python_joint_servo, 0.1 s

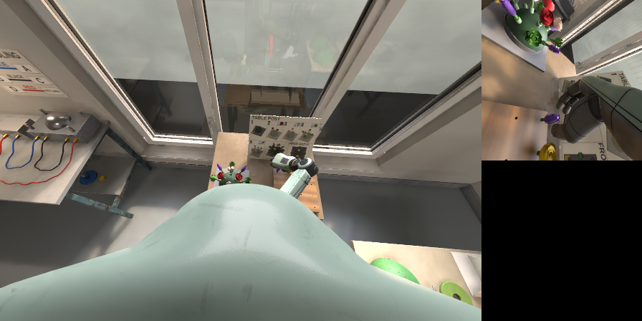R joints 38 11 85 39 -83 -104, 554 -205 74, 29 -17 -94, 52 86 0, 34, tips 19 29 149, 31 83 150, 8 83 150, -13 49 79. Torso joints 764. Base. Camera 96 4 943, 49 3 -87, 6 -100 0
arm.servo_j([0.662, 0.189, 1.477, 0.688, -1.448, -1.816])
arm.gripper.move(0.034)
arm.move_thumb(0.019, 0.029, 0.149)
arm.move_index(0.031, 0.083, 0.150)
arm.move_middle(0.008, 0.083, 0.150)
arm.move_ring(-0.013, 0.049, 0.079)
torso.move(0.764)
base.move(0.000, 0.000, 0.000)

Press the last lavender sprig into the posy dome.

arm.servo_j([0.660, 0.180, 1.445, 0.690, -1.402, -1.841])
arm.gripper.move(0.030)
arm.move_thumb(0.020, 0.033, 0.149)
arm.move_index(0.031, 0.079, 0.150)
arm.move_middle(0.008, 0.080, 0.150)
arm.move_ring(-0.013, 0.048, 0.079)
